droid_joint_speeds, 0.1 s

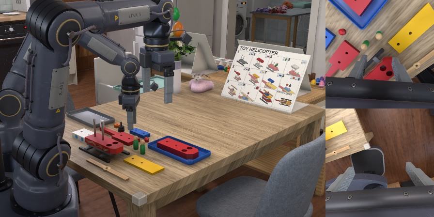R joints -24 5 -6 90 -18 91 19, 385 -203 357, 0 0 -100, 0 -100 0, 110. L joints -6 34 3 96 -27 55 -12, 488 175 125, 1 0 -100, -59 -81 -1, 52. Torso joints 465. Base. Camera -161 -1186 693, 47 82 -32, 87 -50 0

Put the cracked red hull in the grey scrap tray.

[0.00, 0.00, 0.00, 0.00, 0.00, 0.00, 0.00, 0.00, 0.33, -0.52, 0.30, 0.55, -0.14, 0.03, -1.36, 0.28, 0.000, 0.000, 0.000, 0.00]
